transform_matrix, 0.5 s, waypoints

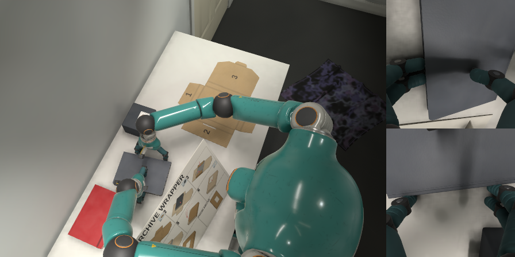R 542 -36 19, -3 12 -99, 99 14 -2, 99, tips 0 -58 146, 12 59 147, -12 58 146. L 517 86 16, 12 -34 -93, 22 -91 36, 56, tips 0 34 131, 12 -39 133, -12 -39 132. Base. Camera 160 300 1239, 21 -39 -90, -90 -44 -2
right matrix: -0.133 0.991 -0.034 0.542 0.984 0.136 0.116 -0.036 0.119 -0.018 -0.993 0.019; gripper: 0.099; thumb: 0.000 -0.058 0.146; index: 0.012 0.059 0.147; middle: -0.012 0.058 0.146
left matrix: 0.969 0.217 0.118 0.517 0.245 -0.907 -0.342 0.086 0.033 0.360 -0.932 0.016; gripper: 0.056; thumb: 0.000 0.034 0.131; index: 0.012 -0.039 0.133; middle: -0.012 -0.039 0.132
base: 0.000 0.000 0.000

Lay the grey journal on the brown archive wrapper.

right matrix: -0.132 0.991 -0.038 0.539 0.981 0.136 0.139 -0.021 0.143 -0.019 -0.990 0.049; thumb: 0.000 -0.059 0.145; index: 0.012 0.057 0.146; middle: -0.012 0.057 0.147
left matrix: 0.968 0.212 0.132 0.519 0.246 -0.893 -0.377 0.074 0.038 0.397 -0.917 0.043; gripper: 0.041; index: 0.012 -0.020 0.128; middle: -0.012 -0.020 0.130
